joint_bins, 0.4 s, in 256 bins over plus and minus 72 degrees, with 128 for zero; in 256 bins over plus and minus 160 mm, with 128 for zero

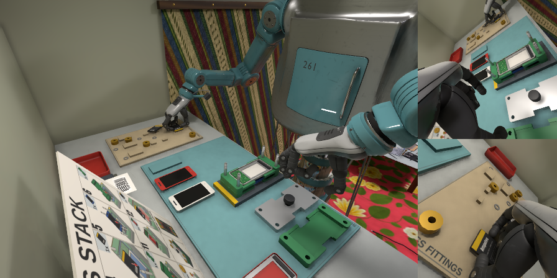R joints -9 34 12 114 33 -63 5, 404 -401 9, 0 0 -100, 100 -1 0, 20, tips 17 23 106, 17 71 107, 6 43 67. L joints 35 42 -26 119 73 -84 -23, 415 172 151, 0 0 -100, -33 94 0, 40, tips 16 -9 116, 15 -85 117, 6 -43 74. Torso joints 322. Base. Camera 752 322 443, -49 -70 -52, -82 57 0

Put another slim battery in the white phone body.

135 123 120 153 111 101 150 13 128 129 128 129 126 128 128 129 125 128 128 128 128 128 128 128 106 128 128 128 128 128 128 128 128 128 128 128 128 128
